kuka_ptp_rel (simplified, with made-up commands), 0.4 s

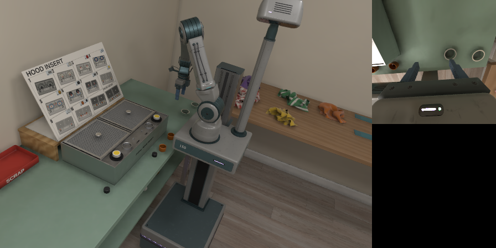R joints 87 25 -53 129 32 40 -74, -192 -274 1007, 1 1 -100, -100 -2 -1, 78. Torso joints 594. Base. Camera 1237 293 1834, -79 -27 -56, -42 89 16

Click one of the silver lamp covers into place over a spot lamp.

PTP_REL {A1 17.98, A2 10.78, A3 9.62, A4 -5.00, A5 10.78, A6 -3.80, A7 -16.30}
